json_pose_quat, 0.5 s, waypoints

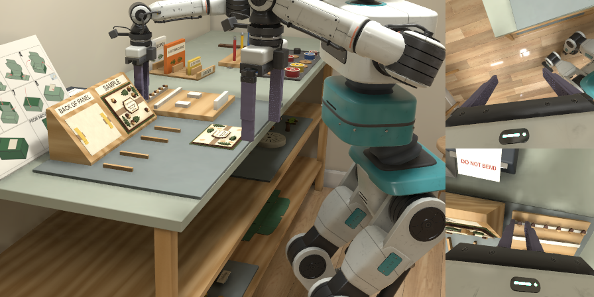R 618 -387 55, 0 0 -100, -43 -90 0, 27. L 400 345 206, 0 0 -100, -57 -82 0, 126. Base. Camera 671 1548 626, -15 -92 -36, -99 15 2
{"right": {"position": [0.618, -0.387, 0.055], "rotation": [0.001, 0.975, -0.222, -0.002], "gripper": 0.027}, "left": {"position": [0.400, 0.345, 0.206], "rotation": [0.002, -0.954, 0.301, 0.001], "gripper": 0.126}, "base": [0.000, 0.000, 0.000]}

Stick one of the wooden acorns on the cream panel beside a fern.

{"right": {"position": [0.618, -0.387, 0.060], "rotation": [0.001, 0.975, -0.222, -0.001], "gripper": 0.008}}
